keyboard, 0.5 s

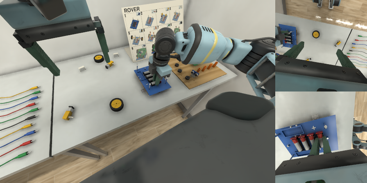R 95 396 356, 0 100 1, 41 1 -91, 13. L -135 160 203, 2 100 1, -93 2 -37, 110. Base. Camera 1199, 0 81 59, 100 0 0

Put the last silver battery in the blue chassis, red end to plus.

R> x13 L> a99 f76 i1 e15 l1
